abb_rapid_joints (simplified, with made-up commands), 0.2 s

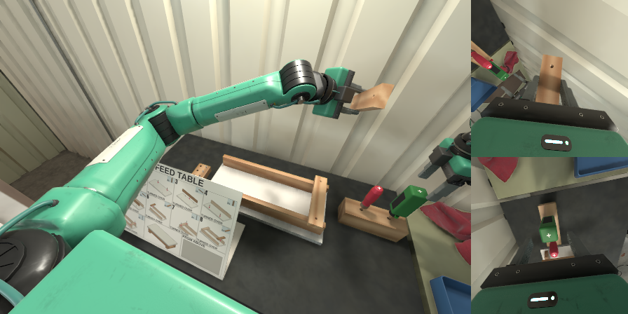R joints 94 53 -90 93 -88 93 131, 627 -332 258, -1 0 -100, -100 0 1, 73. L joints 80 24 -66 101 -126 46 141, 682 -86 428, 59 -73 -34, 49 -2 87, 43. Torso joints 711. Base. Head 23 44. Camera 132 31 666, 66 29 -69, 39 -92 0
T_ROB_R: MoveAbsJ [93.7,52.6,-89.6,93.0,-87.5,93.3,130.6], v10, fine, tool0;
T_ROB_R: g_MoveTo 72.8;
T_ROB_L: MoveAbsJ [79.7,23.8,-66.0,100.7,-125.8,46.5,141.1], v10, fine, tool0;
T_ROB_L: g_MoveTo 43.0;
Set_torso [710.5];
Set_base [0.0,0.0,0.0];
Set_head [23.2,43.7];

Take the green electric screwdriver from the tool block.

T_ROB_L: MoveAbsJ [79.7,23.8,-66.0,100.7,-125.7,46.4,141.1], v10, fine, tool0;
T_ROB_L: g_MoveTo 33.3;
